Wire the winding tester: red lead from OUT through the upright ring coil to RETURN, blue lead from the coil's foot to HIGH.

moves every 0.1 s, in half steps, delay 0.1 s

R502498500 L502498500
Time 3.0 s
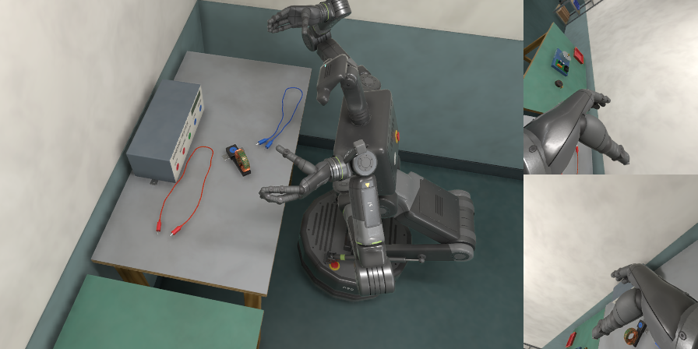C554 R520707540457497410410504543096t515488623i521606624m504606625r487607622l472604602e556773616 L508703398405484528531483594096t515512623i521394624m504394625r487393622l472396602e575763357

Rm500498500
Ri498500500m500481499r500489501l500498501
Ri496500500m500456485r500458494l502476507
Ri495500500m502445462r502437467l506446496
Rm502459456r503449447l507439468
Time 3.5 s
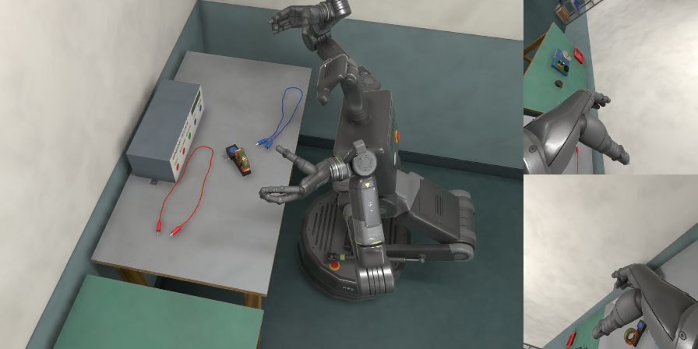C554 R520707540457497410410504543081t515488623i517606624m504561609r488563614l474577609e556773616 L508703398405484528531483594096t515512623i521394624m504394625r487393622l472396602e575763357

Ri498500500m502482469r502476457l505461455
Rl501489465
Rm500499494l500501484
Rm500500495r500500498l500501494
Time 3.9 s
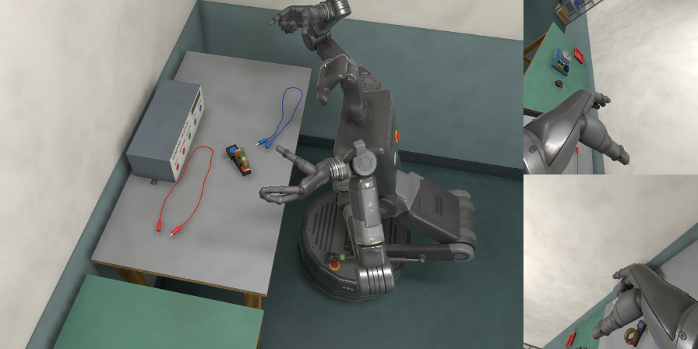C554 R520707540457497410410504543072t515488623i516605624m506544579r490539571l478538564e556773616 L508703398405484528531483594096t515512623i521394624m504394625r487393622l472396602e575763357

Rr500501496l501500497 B499503501
Rr500501496 B498512502
Rr500500498 B496525504
Rr500501499 B493537506
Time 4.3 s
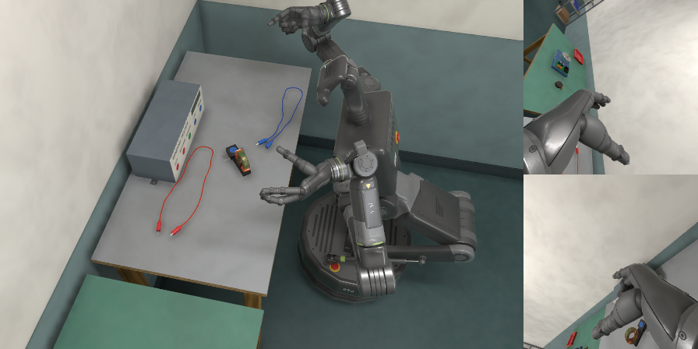C554 R520708536458497409409504542072t515488623i516605624m506544574r490540567l479539560e555773610 L508703394405484527530484594096t515512623i521394624m504394625r487393622l472396602e575763351

B491547508
B489554509
Rr500500499 B488559510
B488561510
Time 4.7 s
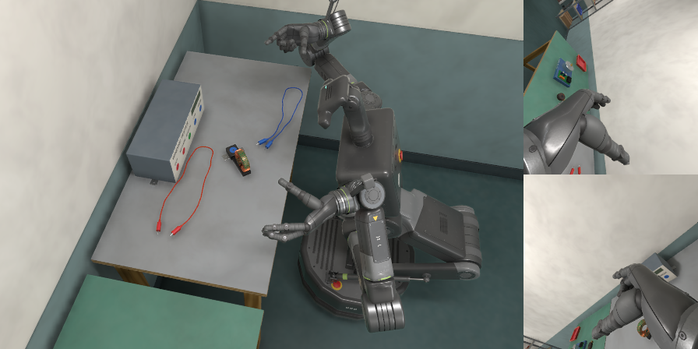C554 R518707512460497408408504540072t515488623i516605624m506544574r490540567l479539560e552773592 L509703370405484525528483595096t515512623i521394624m504394625r487393622l472396602e577763334

B488562510
B489558510
B490553509
B491546508
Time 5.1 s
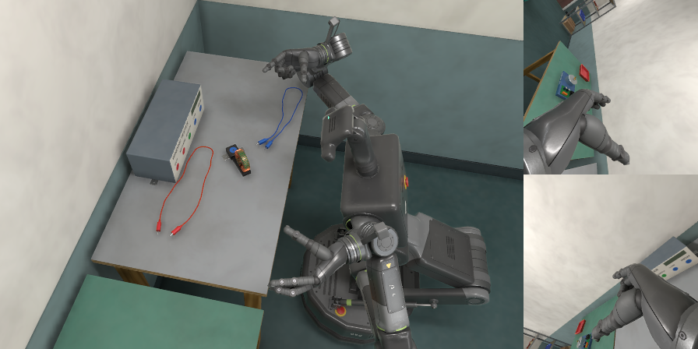C554 R516707482463498407407504537072t515488623i516605624m506544574r490540566l479539560e548773563 L512704339404484522525483595096t515512623i521394624m504394625r487393622l472396602e581763306

L504496506 B493536506
B496526505
B498514502
hold
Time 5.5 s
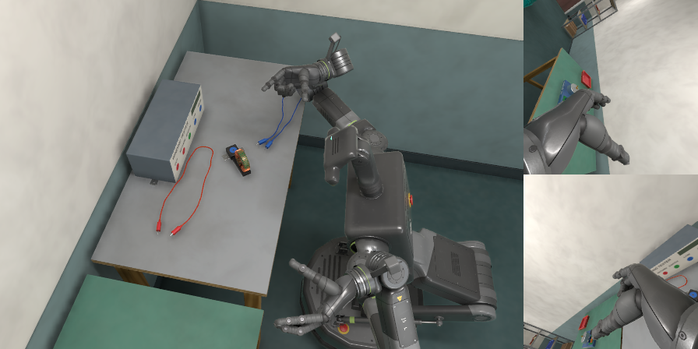C554 R516707465464498407407504536072t515488623i516605624m506544574r490540566l479539560e546773544 L515704322404484521523483596096t515512623i521394624m504394625r487393622l472396602e585762287

hold
R504498504
hold
hold
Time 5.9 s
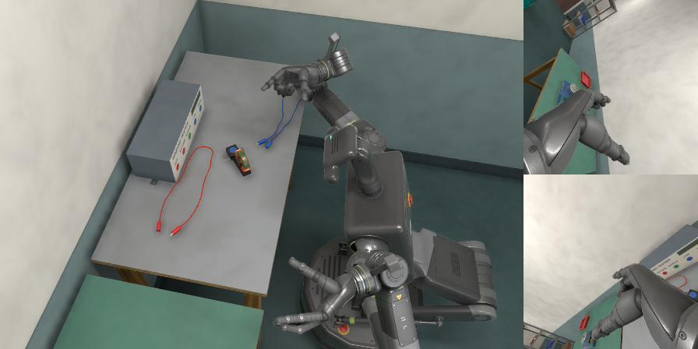C554 R516707466464497407407504536072t515488623i516605624m506544574r490540566l479539560e546773544 L514703324404484521523483596096t515512623i521394624m504394625r487393622l472396602e584763287

hold
hold
hold
R490512493t500503501i500498501
R473526482502500500500t500508501i500492501
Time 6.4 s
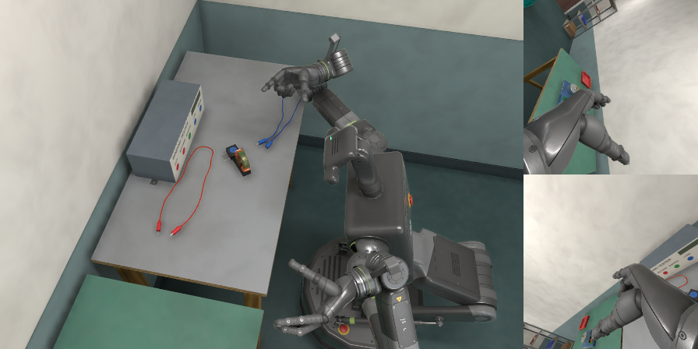C554 R516708466464497407407504536072t515488623i516605624m506544574r490540566l479539560e546774544 L514703323404484521523483596096t515512623i521394624m504394625r487393622l472396602e584763287

R454542471506502496500t500511501i500488501
R440552465512504493500t500512500i500489500
R432556460519506489500t500510497i500493498
R430556458521508487500t500510491i500492490
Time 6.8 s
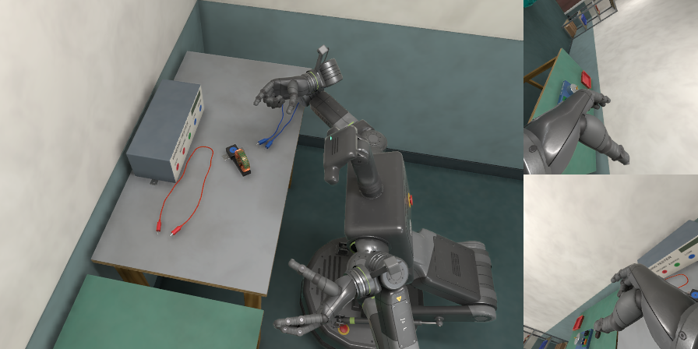C554 R506716460463503407407505537054t515499624i516592626m506544574r490540566l479539560e542777542 L514703323404484521523483596096t515512623i521394624m504394625r487393622l472396602e585763287

R430556456523510487500t500513483i500488483
R430556456527510485500i500489484
R432556456527508485500t501511490i501490491
R430558456527510483500t501511497i501490498
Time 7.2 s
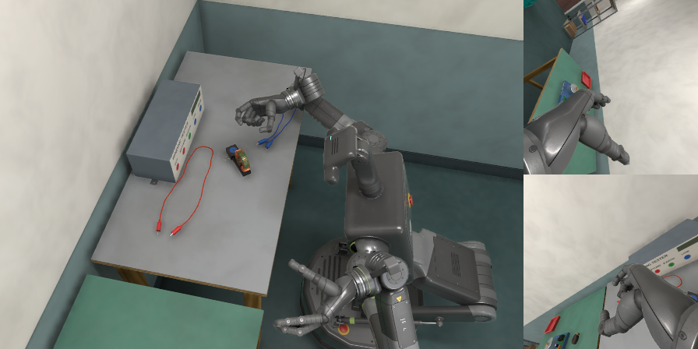C554 R488731450459526413411507545030t516515608i516577608m506544574r490540566l479539560e533775533 L514703323404484521523483596096t515512623i521394624m504394625r487393622l472396602e585763287

R430558456529510484500t502511499i501495500
R432556454529510484500i501495500
R434558454527510483500t500499500
R434560454527510485500t499501499i501492497m500500498r500500498l500501498
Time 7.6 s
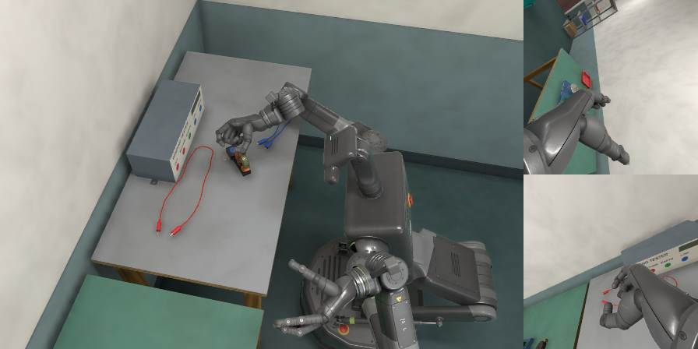C554 R474744441458546422414508551016t517526606i517570608m506544574r490540566l479539560e527771525 L514703323403484521523483596096t515512623i521394624m504394625r487393622l472396602e585763287

R436562454529510486500t499497500i500498500m501500500r501500500l500500499
R437562452529510484500t500502500m500500501r500500501
R439562453527510485500t501506498i501494498m500500499r500500499l500500499
R440566455525510485500t501501500i500500501m500500501r499500500l500500501
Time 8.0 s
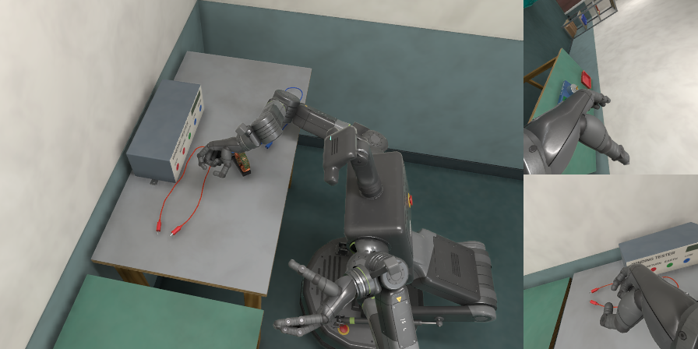C554 R460759431460566437419506558015t517525606i518566607m507543574r490540566l479539559e519767511 L514703323403484521523483596096t515512623i521394624m504394625r487393622l472396602e585763287

R442568455525510485500t500502500i500498500m500500501
R442570455525508487500t500499501i499504501m500500501r500500501
R444574455523508487500
R448576457521508489500
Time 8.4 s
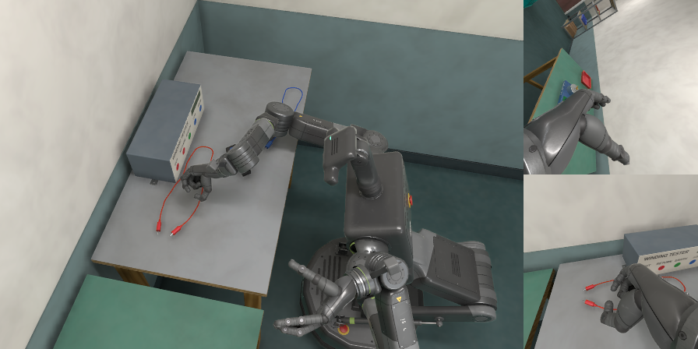C554 R447775421464581454424503564010t517529606i518564607m506543574r490540566l478539560e514766494 L514703323403484521523483596096t515512623i521394624m504394625r487393622l472396602e585762287

R456578460514506493500e492506425
R464578466510504495500e499494442
R477562479e500490462
R489540489e501494484
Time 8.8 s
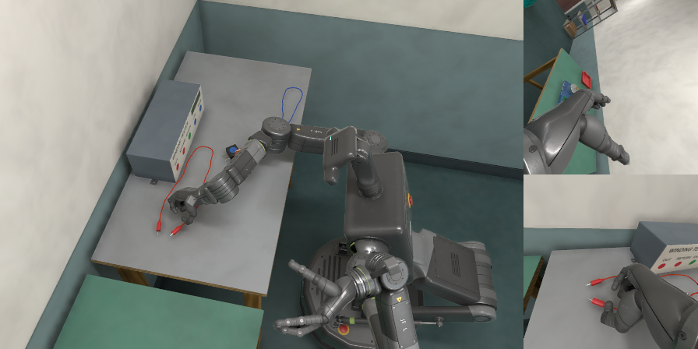C554 R436794412469589467427500568012t517528606i517566607m506543574r490540566l478539560e512766477 L514703323403484521523483596096t515512623i521394624m504394625r487393622l472396602e585762287

R496520498500500500500
hold
hold
hold
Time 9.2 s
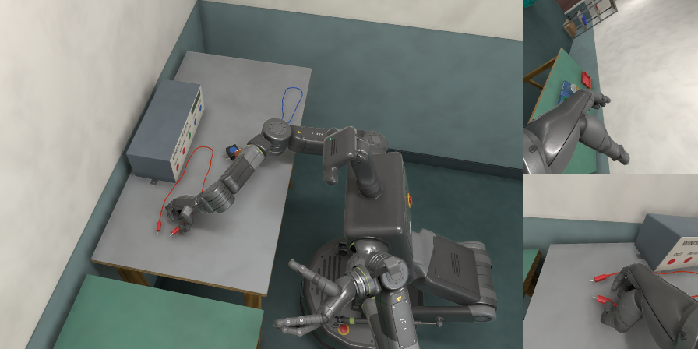C554 R434798411469589467427500568012t517528606i517566607m506543574r490540566l478539560e512765476 L514703323404484521523483596096t515512623i521394624m504394625r487393622l472396602e585762287

hold
hold
R504498502
R504496502
R504496502
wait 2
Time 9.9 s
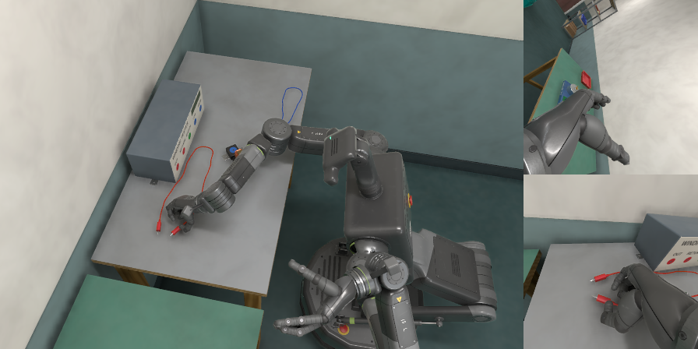C554 R435798411469589467427500568012t517528606i517566607m506543574r490540566l478539560e512765476 L514703323404484521523483596096t515512623i521394624m504394625r487393622l472396602e585762287

hold
R502498500
R500502498
R498506496
R498506494
R498504496498502500500
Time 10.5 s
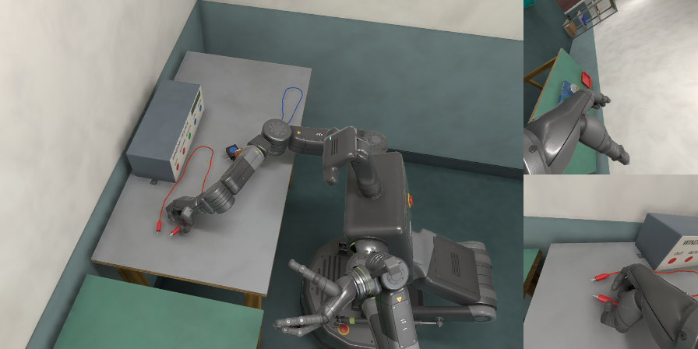C554 R434799411469589467427500568012t517528606i517566607m506543574r490540566l478539560e512766475 L514703323404484521523483596096t515512623i521394624m504394625r487393622l472396602e585762287

R498506498
R500506500
R502508500
R502508502
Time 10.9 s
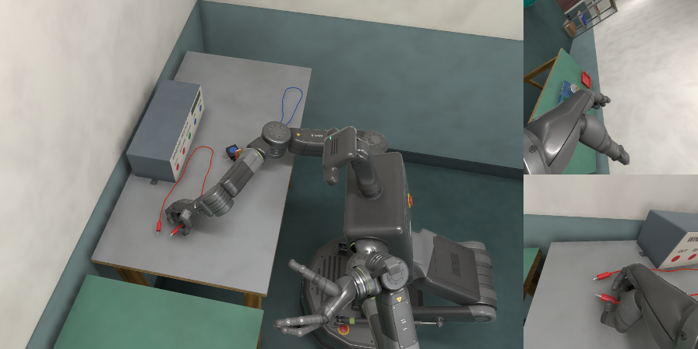C554 R434801410469589467427501569012t517528606i517566607m506543574r490540566l478539560e512767474 L514703323404484521523483596096t515512623i521394624m504394625r487393622l472396602e585762287

R502508502
R502508502
R504508502
R502506502
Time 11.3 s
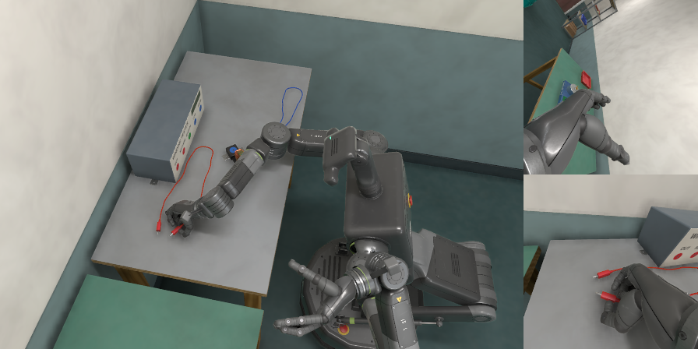C554 R434803410469589467427501569012t517528606i517566607m506543574r490540566l478539560e512768474 L514703323404484521523483596096t515512623i521394624m504394625r487393622l472396602e585762287

R502506502
R502508500
R502508500
R502508502
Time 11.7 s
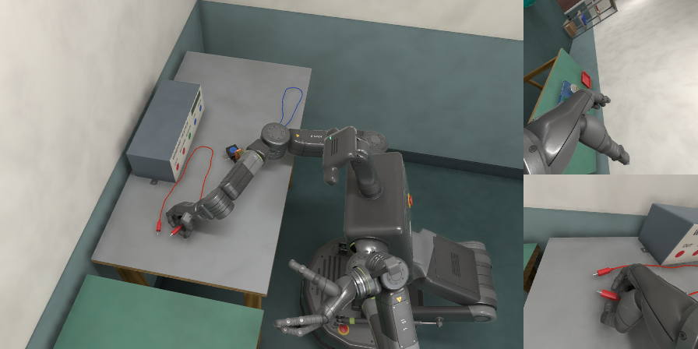C554 R434806410469589467427500569012t517528606i517566607m506543574r490540566l478539560e511769474 L514703323404484521523483596096t515512623i521394624m504394625r487393622l472396602e585762287

R502498502
R502496502t500499501i500500501
Rt499499501
hold
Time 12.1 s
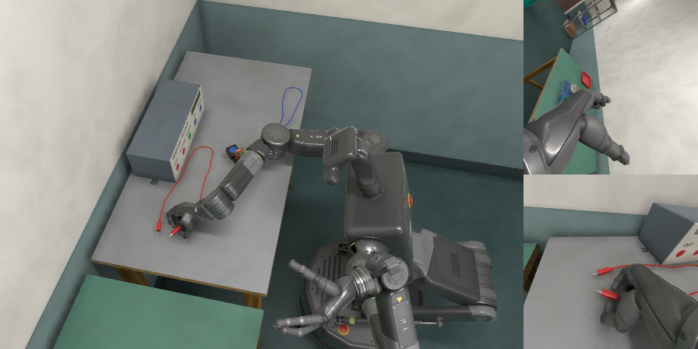C554 R434806410469589467427501569012t518528606i517566607m506543574r490540566l478539560e511769474 L514704323404484521523483596096t515512623i521394624m504394625r487393622l472396602e585762287

hold
hold
R502494502
R502492502t500503500i500497500
Rt500505500i500495500
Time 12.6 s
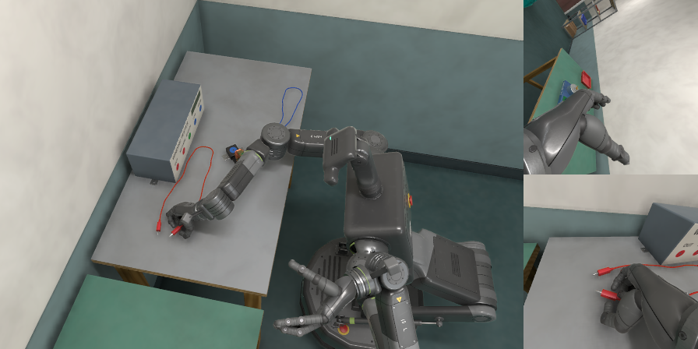C554 R434806410469589467427501569012t517528607i517566608m506543574r490540566l478539560e511769474 L514703323404484521523483596096t515512623i521394624m504394625r487393622l472396602e585762287

Ri501495500
Ri501495500
Ri501495500
Rt500501500i500495500
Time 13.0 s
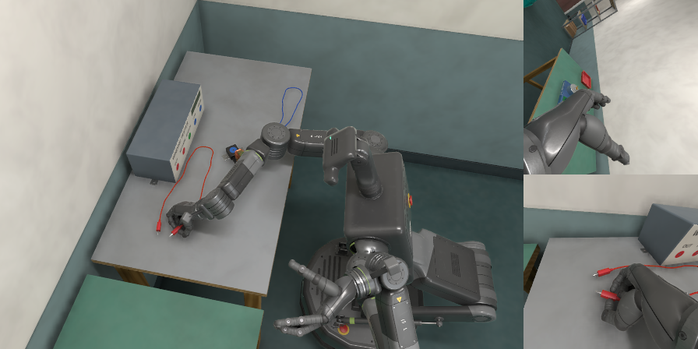C554 R434805410469589467427501569005t517532607i518561608m506543574r490540566l478539560e512769474 L514703323404484521523483596096t515512623i521394624m504394625r487393622l472396602e585762287

Rt500502500i500495500
Rt501502498i501497498
Rt501510494i502490493m500500498r500500498l501500498
Rt503517489i504484488m500500497r500500497
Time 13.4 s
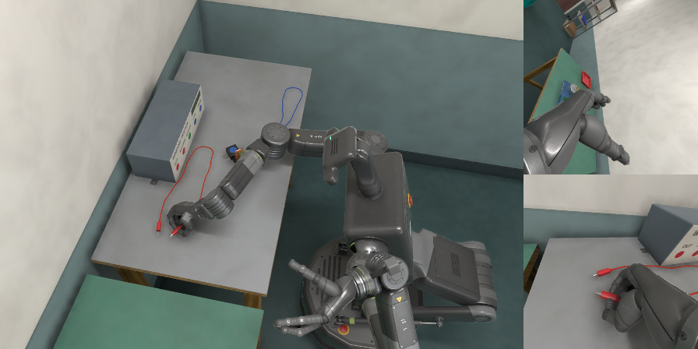C554 R434805410469589467427500569003t517533607i518557609m506543574r490540566l478539560e512769474 L514703323404484521523483596096t515512623i521394624m504394625r487393622l472396602e585762287

Rt502519489i504482487m500500497l501500497
Rt502520489i504480487m500500497r500500497l501500497
Rt502520488m500500497r500500497
Ri504480486m500500497r500500497l500500498
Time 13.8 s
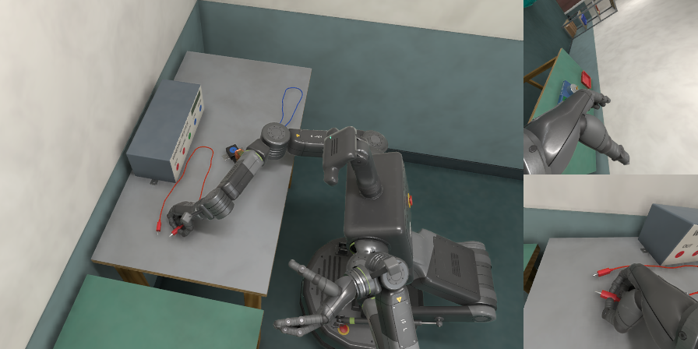C554 R434805410469589467427501569002t518534606i519557609m506544570r490540562l479539556e512769474 L514703323404484521523483596096t515512623i521394624m504394625r487393622l472396602e585762287

Rm500500497r500500497l500500498
R502494502
R502476504m500500497r500501497l500501498
R501456512500502500500
